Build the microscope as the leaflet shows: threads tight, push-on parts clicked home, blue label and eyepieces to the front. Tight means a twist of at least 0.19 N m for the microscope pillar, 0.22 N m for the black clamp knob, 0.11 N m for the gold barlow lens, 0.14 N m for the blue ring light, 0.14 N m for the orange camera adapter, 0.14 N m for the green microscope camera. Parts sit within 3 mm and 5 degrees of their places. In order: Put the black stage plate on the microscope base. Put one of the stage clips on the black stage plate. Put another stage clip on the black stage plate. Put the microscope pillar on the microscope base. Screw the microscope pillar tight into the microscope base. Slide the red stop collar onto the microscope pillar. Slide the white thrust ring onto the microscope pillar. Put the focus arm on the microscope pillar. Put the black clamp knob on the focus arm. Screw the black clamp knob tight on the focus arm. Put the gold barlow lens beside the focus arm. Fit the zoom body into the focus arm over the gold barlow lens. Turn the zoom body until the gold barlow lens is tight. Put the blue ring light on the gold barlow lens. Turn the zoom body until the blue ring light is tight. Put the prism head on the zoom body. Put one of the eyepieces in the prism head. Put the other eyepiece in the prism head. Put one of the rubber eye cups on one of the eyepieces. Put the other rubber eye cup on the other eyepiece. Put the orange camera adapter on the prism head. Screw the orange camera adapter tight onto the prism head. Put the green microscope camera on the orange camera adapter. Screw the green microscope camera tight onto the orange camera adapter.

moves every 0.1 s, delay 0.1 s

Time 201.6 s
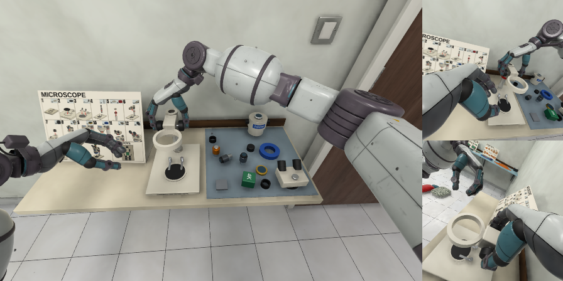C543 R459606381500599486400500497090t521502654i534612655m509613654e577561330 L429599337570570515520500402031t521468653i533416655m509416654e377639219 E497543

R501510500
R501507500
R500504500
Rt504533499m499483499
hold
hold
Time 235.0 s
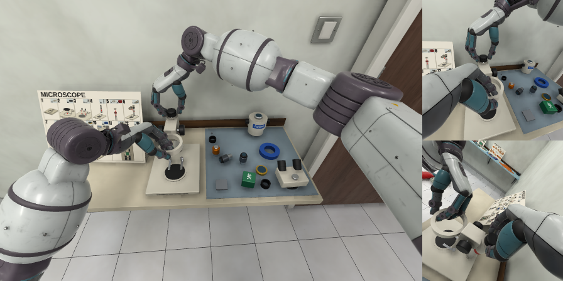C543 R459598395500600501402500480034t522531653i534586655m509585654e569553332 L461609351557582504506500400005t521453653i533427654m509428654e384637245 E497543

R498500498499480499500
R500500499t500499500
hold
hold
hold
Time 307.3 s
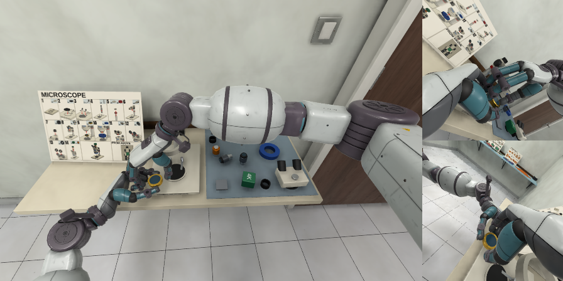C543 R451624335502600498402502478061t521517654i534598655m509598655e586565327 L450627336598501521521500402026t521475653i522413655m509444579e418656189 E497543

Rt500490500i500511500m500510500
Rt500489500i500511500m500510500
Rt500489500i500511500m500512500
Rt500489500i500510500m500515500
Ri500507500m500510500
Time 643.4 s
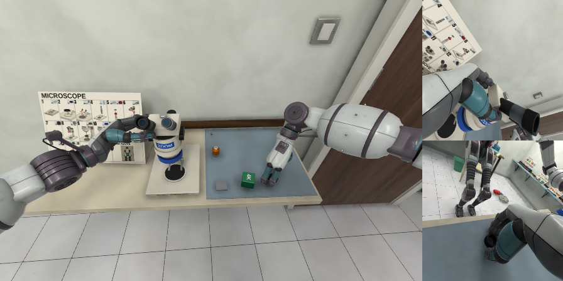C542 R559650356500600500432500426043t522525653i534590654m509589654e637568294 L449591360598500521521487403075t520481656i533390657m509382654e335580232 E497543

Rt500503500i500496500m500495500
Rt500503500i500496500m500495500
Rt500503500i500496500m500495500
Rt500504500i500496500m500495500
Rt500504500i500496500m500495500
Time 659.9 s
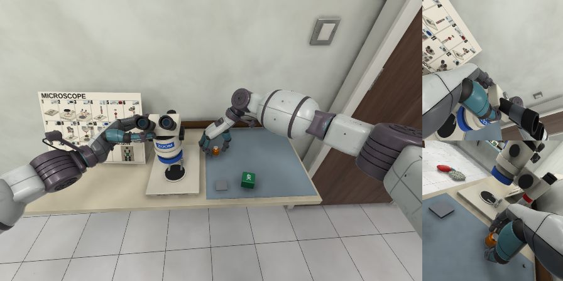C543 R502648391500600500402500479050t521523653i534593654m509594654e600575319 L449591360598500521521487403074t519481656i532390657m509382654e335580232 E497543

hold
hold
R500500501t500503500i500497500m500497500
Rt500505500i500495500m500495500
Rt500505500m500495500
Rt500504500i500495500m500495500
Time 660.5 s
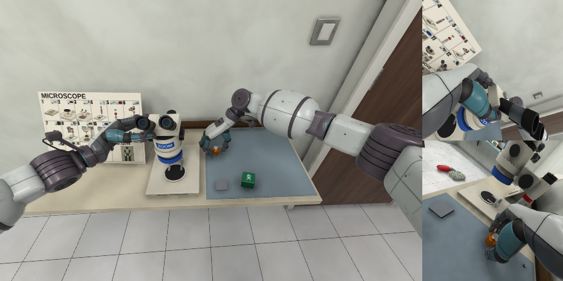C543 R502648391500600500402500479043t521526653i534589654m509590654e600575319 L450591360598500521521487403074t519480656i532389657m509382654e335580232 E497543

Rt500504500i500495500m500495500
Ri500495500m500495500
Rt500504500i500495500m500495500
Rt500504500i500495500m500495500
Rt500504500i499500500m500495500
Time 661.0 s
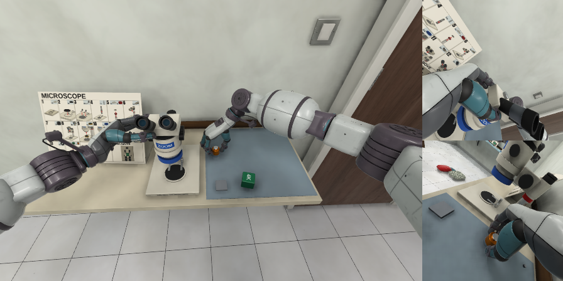C543 R502648391500600500402500479030t522532653i534582655m509582654e600575319 L450591360598500521521487403074t519480656i532389657m509382654e335580232 E497543

Rt500499500m500495500
Rt500503499i500497499m500499499
R501499500t500508498i500495499m500498498
R501497500t500508499
R500494501m500497499
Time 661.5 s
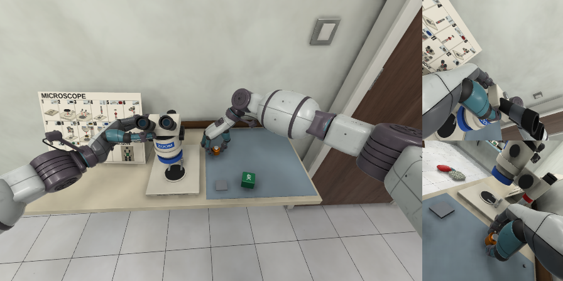C543 R503647390500600500402500479026t521533653i534581654m509580654e600575319 L450591360598500521521487403074t519481656i532390657m509382654e335580232 E497543

R499489501t501508498i499495499
R500484500t501509498m500496499
R500481500t501510498i499494499
R500480500t501511497m500495498
R500484500t501512497i499493498m500494498
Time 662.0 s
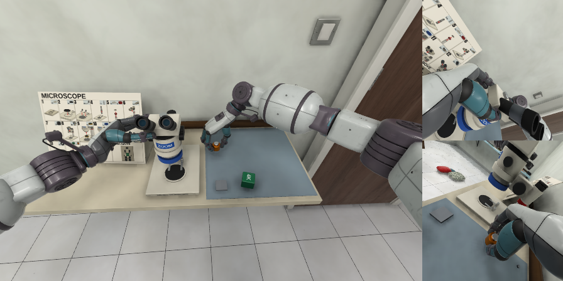C543 R502640391500600501402500479026t521534653i534581655m509580654e602573319 L449591360598500521521487403074t519480656i533389657m509382654e335580232 E497543

R500492500t502513497
R499498500i499491498m500493498
Rt502513497
R500500501
hold
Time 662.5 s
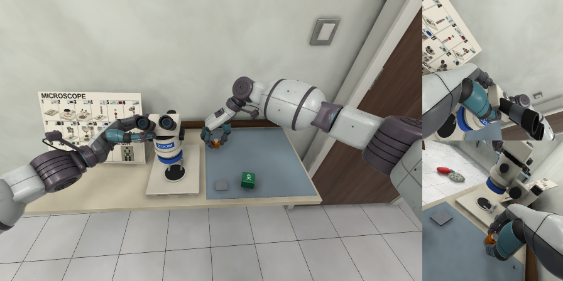C543 R502636391500600500402500479025t522534653i534580655m509579654e602571319 L450591360598500521521487403074t519480656i533390657m509382654e335580232 E497543

hold
R500482500e502488503
R499463499e505480503
R498452496500499500500e506477503
R497453492e506478502
R496450491499499500500e505477502
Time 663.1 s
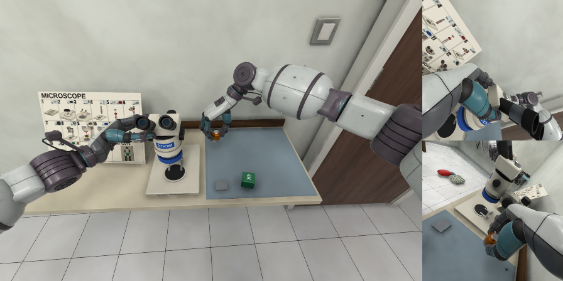C542 R502621389500600501402500478025t522534653i534580655m509579654e604564320 L450591360598500521521487403074t519480656i533390657m509382654e335580232 E497543

R495449490499498500500e503477502
R495450489e502478502
R494450489500499500500e503477501
R495450489500499500500e501477502
R494450488499498500500e498477503
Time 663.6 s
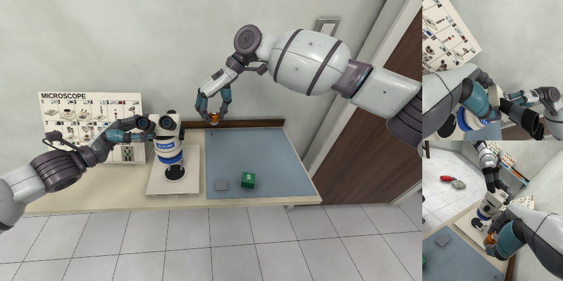C543 R499594384500600501403500476025t522534653i534580655m509579654e606552321 L449591360598500521521487403074t519480656i533390657m509382654e335580232 E497543

R491451488499498500500e495477504
R485454487e492478505
R477460486499498500500e486481507
R469468486e482483508
R463479487500499500500e479487509
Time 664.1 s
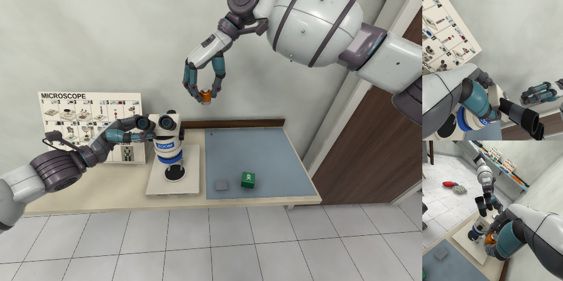C542 R491569376500600500404500472025t522534653i534580655m509579654e603540323 L449591360598500521521487403074t519480656i532389657m509382654e335580232 E497543

R459489487500499500500e474492511
R457497488e472496511
R456501489500499500500e471497510
R458504489e472499509
R462508490500499501500e474502508
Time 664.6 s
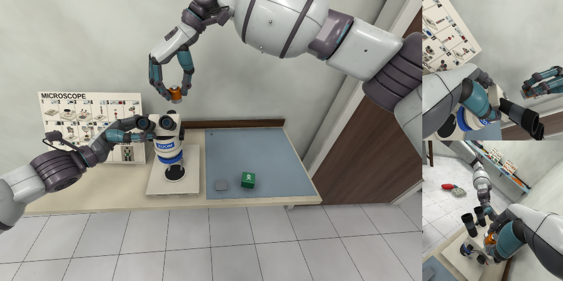C543 R469566369501600500404501471025t522534653i534580655m509579654e589536329 L450591360598500521521487403074t519481656i532390657m509382654e335581232 E497543

R475513494e484505505
R489515498
R499516500
R501514500
R500510500
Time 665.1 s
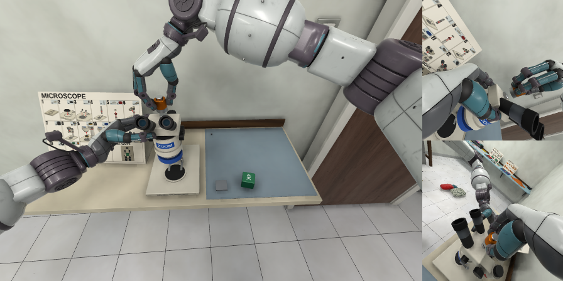C543 R459573367500600500405500470025t522534653i534580655m509579654e582538331 L449591360598500521521487403074t519480656i533390657m509382654e335580232 E497543

hold
R500501501
hold
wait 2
R500501500
R501503501500500501500
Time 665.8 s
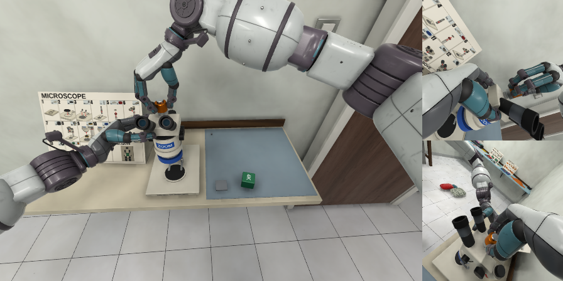C543 R459575367500600500405500470025t522534653i534580655m509579654e582540331 L449591360598500521521487403074t519480656i533390657m509382654e335580232 E497543

R501504501
R500504501
R499504500
R500504500
hold
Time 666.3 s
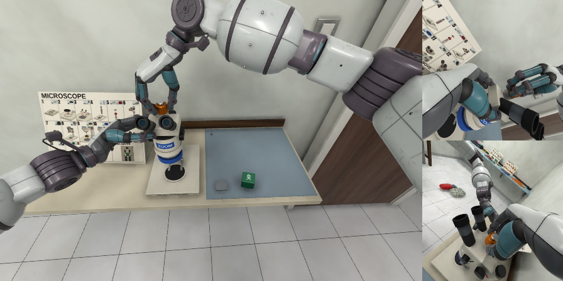C543 R459576367499600500405499470025t522534653i534580655m509579654e583541331 L450591360598500521521487403074t519480656i533390657m509382654e335580232 E497543

hold
hold
R500502500
R500503500
R500504501
R500504500
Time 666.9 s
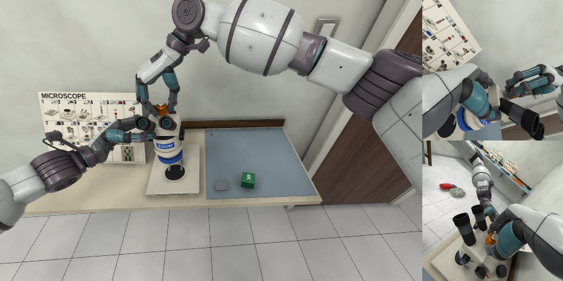C543 R460577367499600500405499470025t522534653i534580655m509579654e583542331 L450591360598500521521487403074t519481656i533390657m509382654e335580232 E497543

hold
hold
R500503500500505500500t502515497i498491497m499494498
R500503500500513500500e512493497
R501504501500524500500
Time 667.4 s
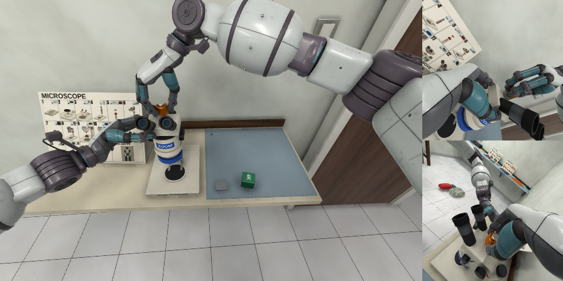C543 R459577367499600500404499473025t522534653i534579655m509579654e583542331 L450591360598500521521487403074t519480656i533390657m509382654e335580232 E497543

R501504501501534500500t503515496
R501503501501537500500m500495498
R501503501500537500500e515476493
R500504501500536500500
R501503501501536501500e504485497
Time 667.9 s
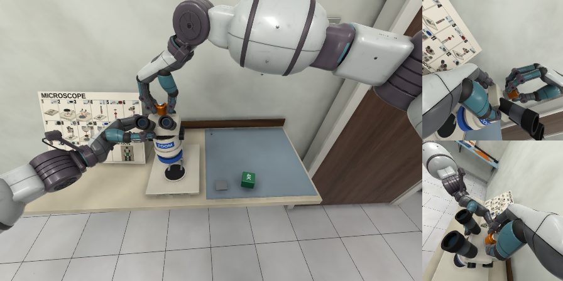C542 R460577367500600500405500530024t522534653i534580654m509578654e593532327 L449591360598500521521487403074t519480656i532389657m509382654e335580232 E497543

R501503501501537501500
R501503501501538500500
R500503501501541499500
R500503501501544499500
R500503501501546499500e462486509
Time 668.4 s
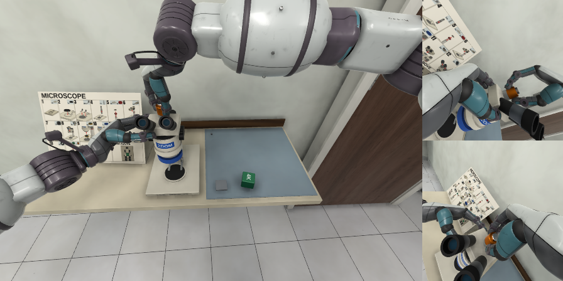C542 R460577367499600500446499584024t523534653i534580654m509578654e589524328 L449591360598500521521487403074t519480656i532389657m509382654e335580232 E497543

R500503501501547499500e456486509
R499503501500548499500t500515497m500496499e449489509
R499503501500549498500e447484506
R499503500500548498500e444465499
R499502500501544498500e446452492
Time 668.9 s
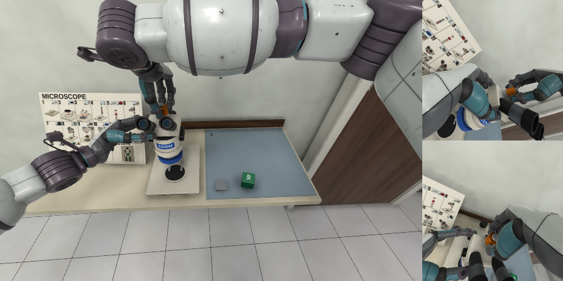C542 R460578367499600500530500595025t521533653i534579654m509578654e567518332 L449591360598500521521487403074t519480656i532389657m509382654e335581232 E497543

R500502500501528498500e462461491
R500502501500511498500e481476493
R501502501500503499500
Rt504515496m500495498
hold
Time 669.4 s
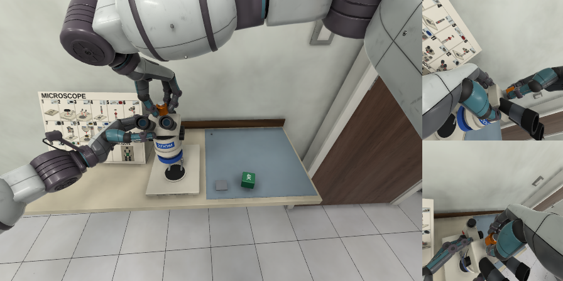C542 R460578367500600501568499574024t520534653i534579654m509578654e552501328 L450591360598500521521487403074t519480656i532389657m509382654e335580232 E497543

hold
R500502501500498499500t501508499i499495499m500498500
R500502501500495499500t499500500i500499500m500500501
R500502501500491500500t499500500i500501500m500501500
R501502501499484500500t500499500
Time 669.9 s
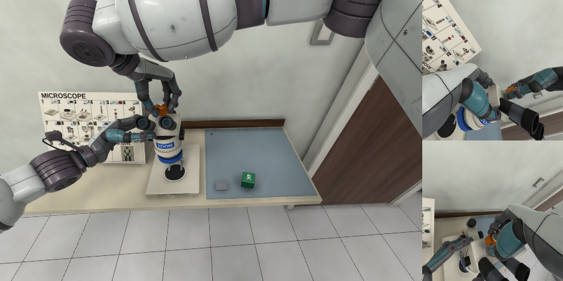C542 R460578366501600501565499576026t521533653i534580655m509578655e552501328 L450591360598500521521487403074t519480656i532389657m509382654e335580232 E497543

R501502502499470500500i500501500m500501500e531499498
R500501502500457500500t500499500i500501500m500502500
R501500501500451501500t499498500i500503500m500504500e552505495
R502500502499450501500m500503500
R501500502499451501500e552513493
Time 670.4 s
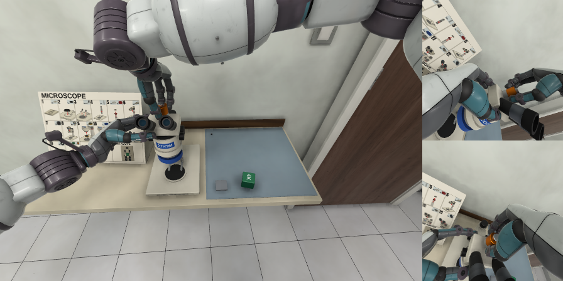C542 R460578367502600501510499599031t521530654i534582655m509581655e569502327 L450591360598500521521487403074t519480656i533389657m509382654e335580232 E497543

R501501501500453501500
R500499501500457502500t500501500m500502500e536509492
R500500501499461502500
R500499502499463502500t501501500e519516498
R500501502499465501500t501501500
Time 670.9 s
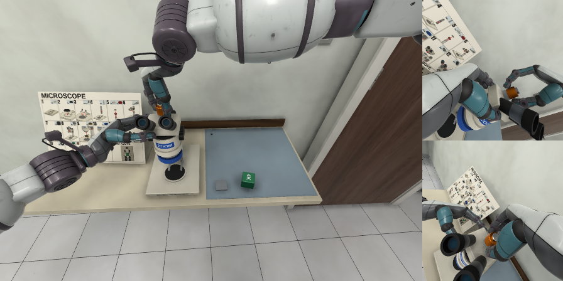C542 R460578367501600501433500575034t521530654i534584655m509584655e589507324 L449591360598500521521487403074t519480656i532389657m509382654e335580232 E497543

R500499502499466501500
R499501500498466501500i500501500
R499501501498466501500
R499501501499465500500e489530509
R499500501499464500500
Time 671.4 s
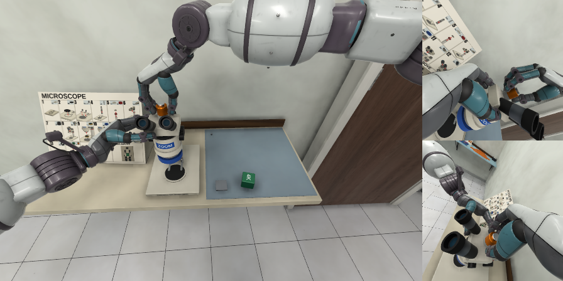C542 R460578367500600501402500520033t521531654i534585655m509585655e592522326 L449591360598500521521487403074t519480656i533389657m509382654e335581232 E497543

R498499500499460500500
R499500500499456499500e462523513
R499501499499453499500e453514513
R498500499499453499500
R498500500499468499500
